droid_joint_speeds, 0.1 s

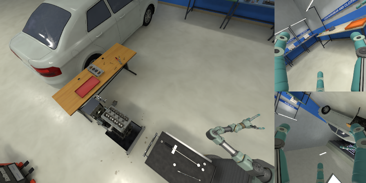R joints 90 64 -87 128 41 -26 -25, 543 -131 1244, 69 70 -17, -71 71 0, 142, tips 0 -82 147, 71 41 147, -71 41 147. L joints 75 78 -87 126 -60 -18 -120, 532 230 1224, 76 -64 9, -64 -77 0, 142, tips 0 82 147, 71 -41 147, -71 -41 147. Torso joints 450. Base. Camera -367 1001 2515, 37 33 -87, 55 -83 -9

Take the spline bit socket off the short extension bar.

[0.00, 0.00, 0.00, 0.00, 0.00, 0.00, 0.00, 0.00, 0.000, 0.000, 0.000, 0.000, 0.000, 0.000, 0.000, 0.000, 0.000, 0.00, 0.00, 0.00, 0.00, 0.00, 0.00, 0.00, 0.00, 0.000, 0.000, 0.000, 0.000, 0.000, 0.000, 0.000, 0.000, 0.000, 0.000, 0.223, 0.000, 0.01]
